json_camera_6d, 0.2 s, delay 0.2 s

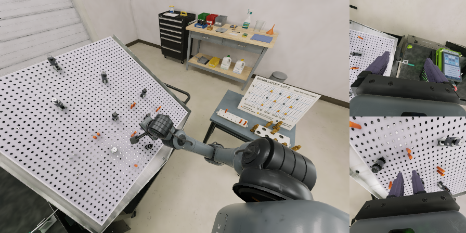R -147 68 585, -48 16 86, -60 -77 -19, 24. L -325 315 101, 0 61 79, -51 68 -53, 94. Base. Head -60 52. Camera 1611, 0 -61 -79
{"right": {"position": [-0.147, 0.068, 0.585], "rotation": [-0.639, 0.613, -0.465, -0.603, -0.774, -0.193], "gripper": 0.024}, "left": {"position": [-0.325, 0.315, 0.101], "rotation": [0.862, 0.401, -0.310, -0.506, 0.682, -0.527], "gripper": 0.094}, "base": [0.000, 0.000, 0.000], "head": [-1.040, 0.912]}

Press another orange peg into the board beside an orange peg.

{"right": {"position": [-0.099, -0.028, 0.644], "rotation": [-0.701, 0.630, -0.333, -0.611, -0.772, -0.174], "gripper": 0.024}, "left": {"position": [-0.325, 0.315, 0.101], "rotation": [0.862, 0.400, -0.310, -0.506, 0.682, -0.528], "gripper": 0.094}, "base": [0.000, 0.000, 0.000], "head": [-1.038, 0.912]}
